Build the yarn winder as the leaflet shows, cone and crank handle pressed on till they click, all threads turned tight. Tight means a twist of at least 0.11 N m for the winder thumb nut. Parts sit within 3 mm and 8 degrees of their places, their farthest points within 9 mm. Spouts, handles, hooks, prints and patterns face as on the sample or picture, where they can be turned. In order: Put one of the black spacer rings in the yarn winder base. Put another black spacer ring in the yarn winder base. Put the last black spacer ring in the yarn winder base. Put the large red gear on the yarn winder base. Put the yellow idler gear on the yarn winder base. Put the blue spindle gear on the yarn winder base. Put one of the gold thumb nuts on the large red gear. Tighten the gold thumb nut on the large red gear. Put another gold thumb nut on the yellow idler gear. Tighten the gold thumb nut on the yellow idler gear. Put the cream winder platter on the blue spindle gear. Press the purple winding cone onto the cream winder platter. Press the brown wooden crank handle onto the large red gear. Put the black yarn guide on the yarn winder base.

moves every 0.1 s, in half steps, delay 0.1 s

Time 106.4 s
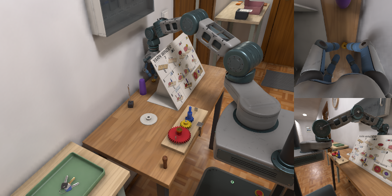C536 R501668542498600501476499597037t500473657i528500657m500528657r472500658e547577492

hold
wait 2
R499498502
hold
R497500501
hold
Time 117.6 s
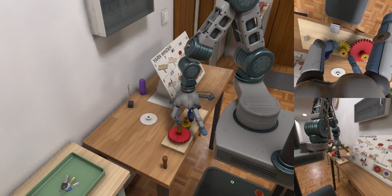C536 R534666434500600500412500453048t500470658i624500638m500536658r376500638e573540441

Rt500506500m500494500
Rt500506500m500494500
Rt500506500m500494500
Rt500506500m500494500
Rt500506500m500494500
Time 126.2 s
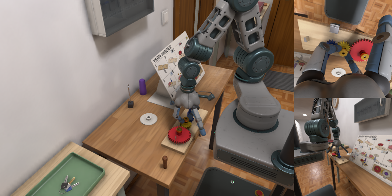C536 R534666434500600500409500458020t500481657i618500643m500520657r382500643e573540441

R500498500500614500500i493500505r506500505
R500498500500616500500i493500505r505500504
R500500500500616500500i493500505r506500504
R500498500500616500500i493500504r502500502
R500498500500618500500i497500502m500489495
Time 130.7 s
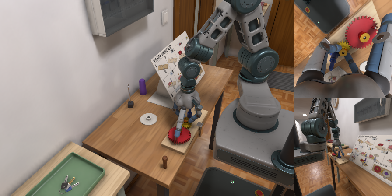C536 R534666434500600500421500561020t500481657i620500642m500519657r381500642e574542440

R500498500500616500500t500504498i499500501m500494497r501500501
R500498500500616500500t500500501i504500496m500501500r497500497e512506495
R499500502500566500500t500498500m500503500
R499498502499478502500t500496500m500504500
R497500501500410500500t500496499i502500499m500504500
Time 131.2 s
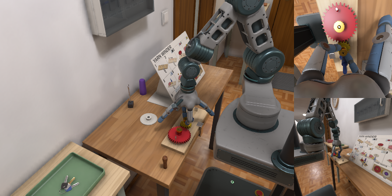C536 R534666434500600500488500599024t500479658i620500641m500521657r381500642e576542440

R500500500500386500500i499500502
R503500499500384500500i499500501
R500500500500384500500i501500499r498500499
R498500499500384500500i503500497
R500500500500384500500r497500498e497500501
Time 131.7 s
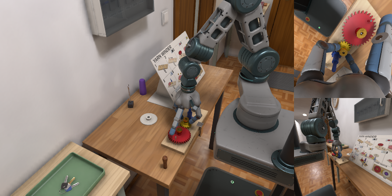C536 R534666434500600500415500553031t500475657i621500641m500525657r380500641e574541441

R500500500500384500500t500504500m500495500r497500498
R502500501500384500500
R500500500500408500500t500504500i501500499m500495500
R500500500502454501500t500505500m500495500
R501500498502488501500m500500499
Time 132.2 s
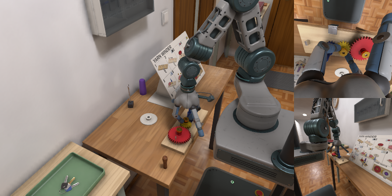C536 R534666434500600499409500458024t500479657i623500639m500521658r376500638e573540441

Rt500501499m500496498
Rt500504497i498500502m500490495r502500502
R500500500500508500500t500506496i494500505m500486493r506500505
R500500500500546500500t500507497i493500506r507500506
R500498500500588500500i493500506m500487494r507500506
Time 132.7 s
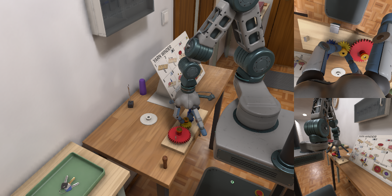C536 R534666434500600500409500458021t500481657i621500641m500520657r379500641e573540441

R500498500500612500500i493500505r507500505e508506497
R500498500500616500500i493500505m500488495r507500505
R500498500500616500500i493500505r507500505
R500500500499616502500i493500505r507500505
R500500500499616502500i493500505r507500505
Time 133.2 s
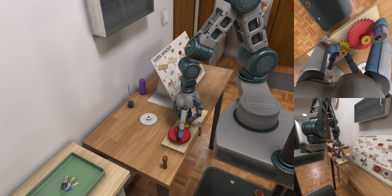C536 R534666434500600501410500543020t500480657i611500648m500519657r388500648e574541440

R500498500499616502500t500505497i496500503m500491496r505500503e514508496
R500498500498616499500t500502499i501500499m500497499r499500499
R500498500500602500500t500499500i504500497m500501500r495500497
R497500501500524500500t500497500m500503500
R499500502500438500500t500496500i504500497m500504500r497500498
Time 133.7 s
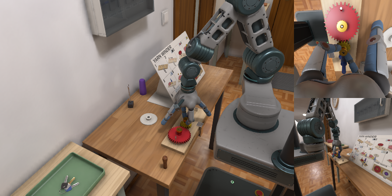C536 R534666434500600500492500600023t500479657i608500651m500520658r391500650e576542440

R500500500500392500500
R501500498500384500500
R500500500500384500500i504500497m500502500r493500495
R500500500500384500500i505500496r490500492e497498501
R500500500500384500500i505500496r490500492
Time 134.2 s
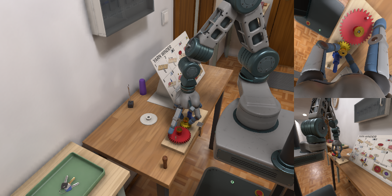C536 R534666434500600500421500561030t500475657i612500648m500524658r388500648e574541441

R502500501500384500500t500504500i511500491m500495500r491500492
R500500500500384500500
R500500500500398500500t500504500m500495500r497500497
R500500500500476500500t500504500m500495500
R500500500501562498500t500505500m500499499
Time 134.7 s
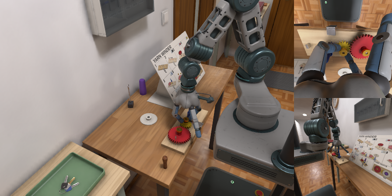C536 R534666434500600499406500465024t500479657i623500639m500521658r376500638e573540441

R500500500501608498500t500501499m500496498e509508496
R500500500500616500500t500504497i498500502m500491495r503500503
R501500498500616500500t500506496i494500505m500487494r507500506
R500500500500616500500t500507497i493500506m500487494
R500498500500616500500i493500506r507500505
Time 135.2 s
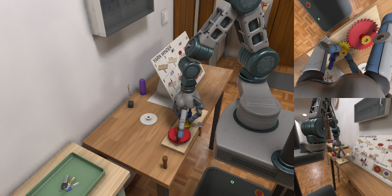C536 R534666434500600500410500543020t500481657i622500640m500520657r378500640e574541441

R500498500500616500500t500505498i496500503m500491496r504500503
R500500500500616500500t500502499i501500499m500497499r499500499e512506495
R500500500500602500500t500499500i504500497m500501500r496500497
R500498500501524503500t500497500m500504500
R497500501500440500500t500497500m500504500
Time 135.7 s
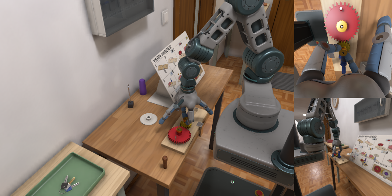C536 R534666434500600500492500600023t500479657i619500643m500520658r382500643e576542440

R497500501500392500500
R500500500500384500500i501500499m500502500r498500499
R502500501500384500500t500499500i502500498r497500498
R500500500500384500500m500501500r497500497
R500500500500384500500t500499500i503500498e497498501
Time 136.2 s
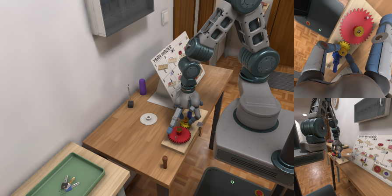C536 R534666434500600500415500553029t500476657i621500641m500524657r379500641e574541441

R500500500500384500500t500504500i502500498m500495500r498500498
R501500498500384500500i502500498r498500498
R500500500500398500500t500504500m500495500e500502500
R500500500503476499500t500504500m500495500
R503498499502562501500t500502499m500497498
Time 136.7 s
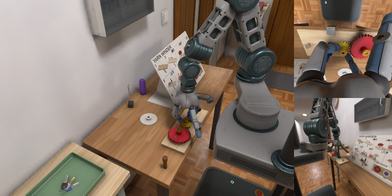C536 R533666434500600500407500462023t500479658i624500638m500521658r376500638e574541441

R500500500500608500500t500504498i498500502m500491496r502500502
R499500502500616500500t500506496i494500505m500487493r506500505
R500500500500616500500i493500506r507500506
R500500500500616500500t500507497i493500506m500487494r507500506e511506497
R500498500500616500500i493500505m500488494r507500505
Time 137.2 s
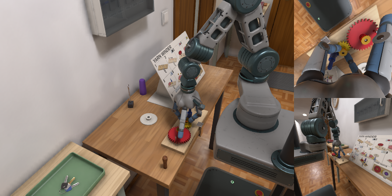C536 R534666434500600501410500543020t500481656i619500642m500519657r381500642e574541440

R500498500499616502500t500505498i496500503m500491496r504500503
R500500500499616502500t500502499i501500499m500497499r499500499
R500498500500602500500t500499500i505500497m500501500r495500497
R500498500500524500500t500497500m500503500
R500500500500440500500t500497500m500503500e500500500
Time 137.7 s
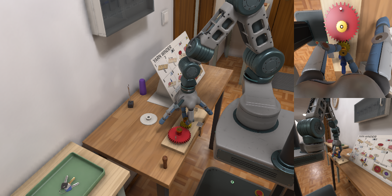C536 R534666434500600500489500599022t500479657i616500645m500520658r384500645e576543440

R500500500500392500500
R500500500500384500500i502500499m500503500r498500499
R499500502500384500500t500499500i503500497r497500497
R500500500500384500500i504500496m500502500r496500496
R500500500500384500500t500499500i504500496r496500496
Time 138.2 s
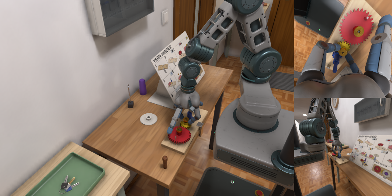C536 R534666434500600500421500561029t500476657i620500642m500524657r380500642e575542440

R500500500500384500500t500504500i503500497m500495500r497500497e496500500
R500500500501384498500
R503500499500392500500m500495500
R500500500500430500500t500504500m500499500
R500500500500472500500t500501500m500498499
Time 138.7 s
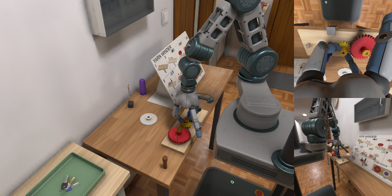C536 R534666434500600500407500464023t500479657i624500638m500521658r376500638e574541441

Rt500503499i498500502m500493497r502500502
Rt500505497i494500505m500488494r506500505
Rt500507496i493500506m500486493r507500506
R500500500500526500500i493500505m500487494r507500505
R500500500500570500500t500507497i493500505r507500505
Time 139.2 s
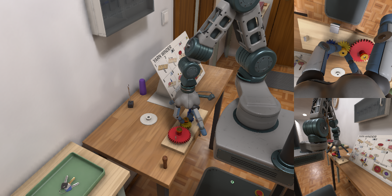C536 R534666434500600500412500453021t500480657i620500642m500520657r380500642e573541441

R500500500500602500500i493500505r507500505
R500498500500614500500i493500505r507500505e511506497
R500498500500616500500i493500505r507500505
R500500500500616500500i493500504r507500504
R500500500500616500500i493500504r507500504
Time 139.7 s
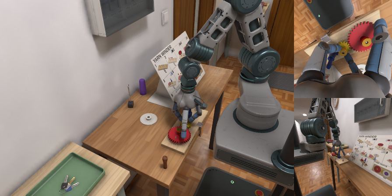C536 R534666434500600500410500543020t500480657i609500650m500520657r391500650e575542440

R500498500500616500500i492500504r508500504
R500498500500616500500t500504498i498500501m500494497r502500501e512508495
R499500502500616500500t500501500i504500498m500501500r496500498
R500500500499568502500t500498500m500502500
R499500502499478502500t500496500m500504500
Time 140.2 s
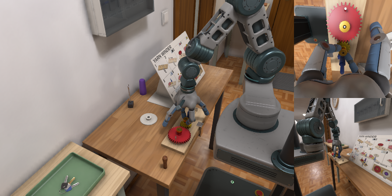C536 R534666434500600500482500598022t500480657i603500653m500520657r397500653e576543439

R499500502500410500500
R500500500500386500500
R501500498500384500500i505500497m500502500r495500497
R501500498500384500500i511500493r489500493
R500500500500384500500i513500491r487500491e495500502
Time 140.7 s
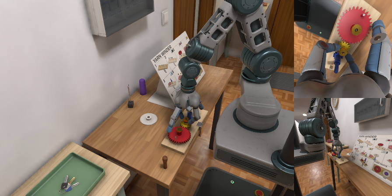C536 R534666434500600500421500561030t500476657i609500649m500524657r391500649e575541440

R499500502500384500500t500499500i511500491r489500491
R502498501500384500500t500504500i508500493m500495500r492500493
R498500499500384500500
hold
R500500500503522499500t500504500m500495500
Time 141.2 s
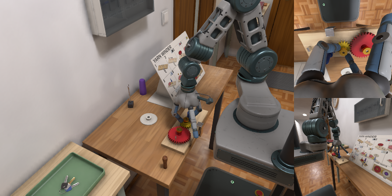C536 R534666434500600499404500472025t500478657i623500639m500522657r377500639e574541441

R502498501503590499500t500501500m500498499
R502500501500614500500t500504498i499500501m500493497r501500501e514508496
R500500500500618500500t500506496i495500504m500489494r505500504
R501500498500618500500t500507496i493500506m500488494r507500506
R500500500500616500500t500507497i493500506m500488494r507500506
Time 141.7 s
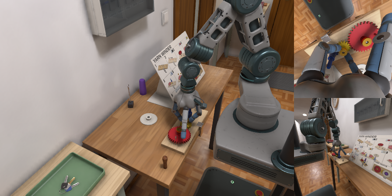C536 R534666434500600500406500534021t500480657i622500640m500520657r378500640e575542440

R500498500499616502500i493500505r507500505
R500498500499616502500t500503499i498500501m500494498r502500501
R500500500500616500500t500500499i503500497m500501500r497500497
R500500500500566500500t500498500i505500496m500503500r495500496
R500498500500478500500t500497500m500504500e503502499
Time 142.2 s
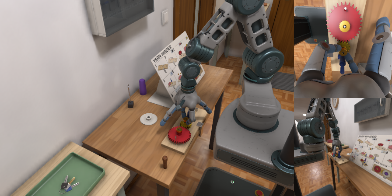C536 R534666434500600500489500599022t500479657i617500644m500520657r383500644e576543440

R497498501500410500500
R498500499500386500500
R500502500500382500500t500499500i503500498m500502500r497500498
R502500501500384500500t500499500i503500497r497500497
R502500501500384500500i503500497r497500497
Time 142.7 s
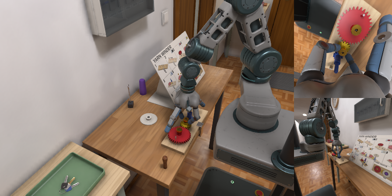C536 R534666434500600500421500561029t500477657i621500641m500524657r379500641e575541440

R498500499500384500500t500499500i502500498r498500498e497498501
R500500500500384500500t500503501m500496500
R500500500500384500500i501500499r499500499
R500500500500434500500t500504500m500496500
R500500500501522498500t500505500m500495500
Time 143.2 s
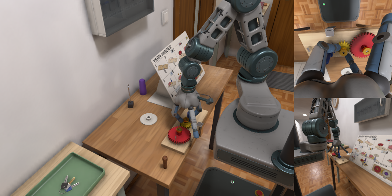C536 R534666434500600500404499472026t500478658i623500639m500522657r377500639e574541441

R502500501501590498500t500501500m500495500
R500500500500614500500t500501499m500497499
R500500500500618500500t500504498i499500501m500493496r501500501e511504497
R500500500500616500500t500508496i495500505m500489494r505500505
R500500500500616500500i493500506m500488494r507500506
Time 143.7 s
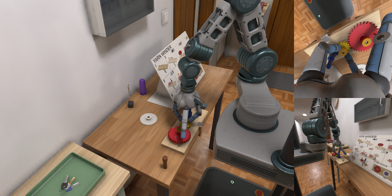C536 R534666434500600500406500534022t500480657i624500639m500520658r376500639e574541441

R500500500500616500500t500508496i493500506r507500506
R500498500500616500500t500504498i499500501m500494497r501500501e514506494
R500498500500616500500t500500501i504500496m500501500r496500496
Rt500498500m500503500
R499500502500478500500t500496500m500504500
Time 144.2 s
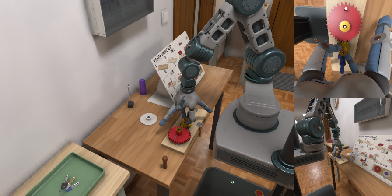C536 R534666434500600500482500598021t500480657i618500643m500520657r382500643e576543439

R499500502499410502500m500504500
R500500500499386502500
R500500500500382500500t500499500i501500499r499500499
R500500500501382498500t500499500i502500498r498500498
R500500500500384500500e499498502
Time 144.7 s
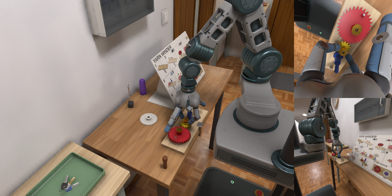C536 R534666434500600500421500561030t500476657i622500640m500525657r378500640e574541440

R500500500500384500500
R501500498500384500500t500505500i501500499m500495500r499500499
R498500499500384500500
R500500500500410500500t500505500m500495500
R500500500502454501500t500505500m500495500
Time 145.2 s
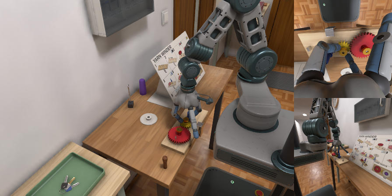C536 R534666434500600500404500472024t500479657i624500638m500522658r376500638e573541441

R500500500t500502499m500497499
Rt500504498i499500501m500492496r501500501
Rt500507496i495500504m500488494r505500504
R500500500500508500500t500508496i493500506m500487493r507500506
R500500500500546500500t500508496i493500506m500487494r507500506
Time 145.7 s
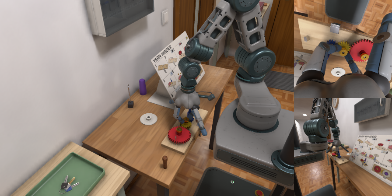C536 R534666434500600500412500453021t500481657i623500639m500520658r377500639e573540441

R500500500500588500500i493500505r507500505
R500498500500612500500i493500505r507500505e511506497
R500498500498616499500i493500505r507500505
R500498500499616502500i493500505r507500505
R500500500500616500500i493500505r507500505
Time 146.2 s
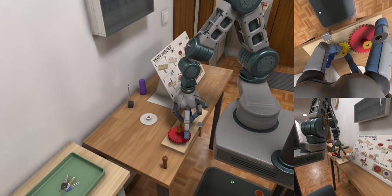C536 R534666434500600500403500524020t500481657i612500648m500520657r388500648e574541440

R500498500500616500500i493500504r507500504
R499498502500616500500t500506498i497500502m500491496r503500502
R499500502500616500500t500502499i501500499m500497499r499500499e512508495
R499500502500602500500t500499500i504500497m500501500r496500497
R500498500499524502500t500497499m500504500
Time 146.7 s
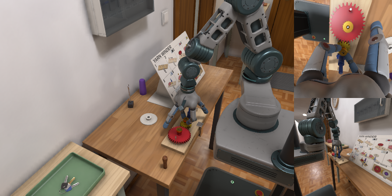C536 R534666434501600500472500596021t500480658i605500653m500519657r395500653e576543440

R500500500499438502500t500496500m500505500
R500500500500392500500t500497500
R500500500500384500500i502500499r498500499
R500500500500384500500i507500495r493500495
R500500500500384500500i512500492r488500492
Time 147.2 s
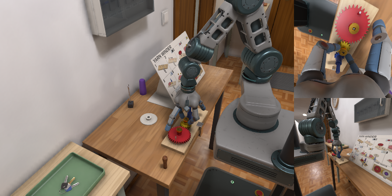C536 R534666434500600500435500576030t500476657i609500650m500524657r391500650e575542440

R500500500500384500500i511500492r489500492e497498501
R500500500500384500500t500505500i510500492m500495500r490500492
R500500500502384501500
R498500499502400501500t500505500m500495500
R500500500501476498500m500495500
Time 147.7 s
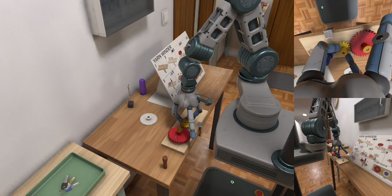C536 R534666434500600500404499473023t500479658i623500639m500521658r377500639e573541441

R502500501500562500500t500503499m500497499
R500500500500608500500t500505497i498500501m500492496r502500501
R500500500500616500500t500508495i494500505m500488493r506500505e511508497
R500500500500616500500t500508496i493500506m500488493r507500506
R500498500500616500500i493500505m500488494r507500505
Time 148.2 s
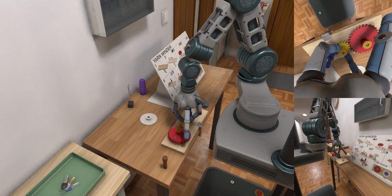C536 R534666434500600500403500524020t500481657i621500640m500519657r379500640e574541440

R500498500500616500500i493500505r507500505
R500498500500616500500t500506498i496500503m500491496r504500503
R500498500499616502500t500502499i501500499m500497499r499500499
R499498502499602502500t500499500i504500497m500501500r496500497e514506496
R499498502500524500500t500497500m500503500
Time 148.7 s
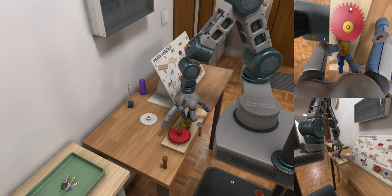C536 R534666434500600500471500596020t500480657i614500646m500520657r386500646e576542440

R500498500500440500500i503500498m500504500r497500498
R500502500500392500500t500498499
R500502500500384500500
R500500500500384500500
R500500500500384500500t500499500i503500498m500501500r497500498
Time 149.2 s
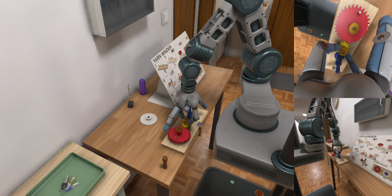C536 R534666434500600500435500576028t500477657i618500643m500523657r382500643e575542440

R500500500500384500500t500499501i504500497r496500497e497498501
R500500500500384500500t500503501i505500495m500495500r495500495
R500500500500384500500m500495500
R500500500501398498500t500504500
R500500500501476498500t500505500m500495500
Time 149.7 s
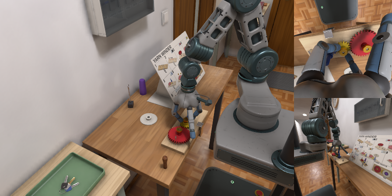C536 R534666434500600499402500483024t500478657i623500639m500521657r377500639e574541441

R500500500500562500500t500502499m500497499
R501500498502608501500t500504498i499500501m500492496r501500501e512506495
R500500500500616500500t500506496i495500504m500488494r505500504
R500498500500616500500t500507496i493500506m500488493r507500506
R500498500500616500500t500507497i493500506m500487494r507500506
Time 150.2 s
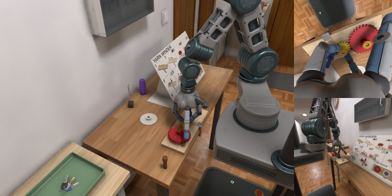C536 R534666434500600500406500534020t500481657i621500641m500519657r379500641e574542440

R500498500500616500500i493500505r507500505
R500498500500616500500t500506498i496500503m500491496r504500503
R500498500500616500500t500502499i501500499m500497499r499500499e514506494
R500498500500602500500t500499500i505500497m500501500r495500497
R500498500499524502500t500497500m500504500
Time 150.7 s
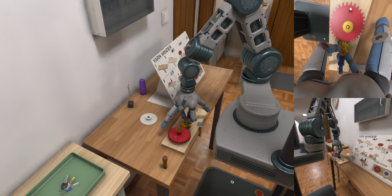C536 R534666434501600500481500598021t500480657i615500645m500519657r385500645e576543439

R500500500499438502500t500497499
R500500500500392500500
R500500500500384500500t500499500i501500499m500502500r499500499
R500500500500384500500t500499501i503500497m500502500r497500497
R500500500500384500500i504500497m500502500r496500497
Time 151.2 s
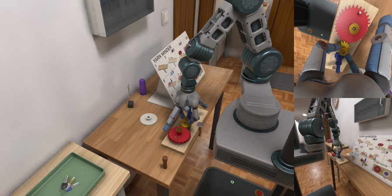C536 R534666434500600500435500576028t500476657i619500643m500523657r381500643e575542440

R500500500500384500500i504500497r496500497e497498501
R500500500500384500500t500505500i503500497m500495500r497500497
R500500500502384501500m500495500
R498500499502392501500t500505500
R500500500501430498500t500505500m500495500
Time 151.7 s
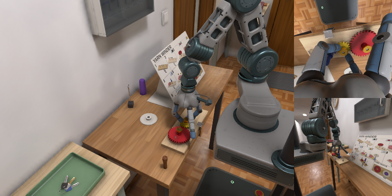C536 R534666434500600500402500482024t500479658i623500639m500522657r377500639e574541441

Rt500503499m500497499
R500500500500496500500t500505497i498500502m500492496r502500502
Rt500507495i494500505m500487493r506500505
Rt500508496i493500506r507500506
R500500500500526500500i493500506m500487494r507500506
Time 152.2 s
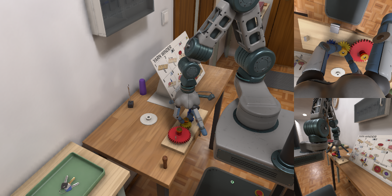C536 R534666434500600500412500453021t500481657i621500641m500520657r379500641e573540441

R500498500500570500500i493500505r507500505
R500498500500602500500i493500505r507500505
R500500500500614500500i493500505r507500505e511506497
R500500500500616500500i493500505r507500505
R500498500500616500500i493500505r507500505
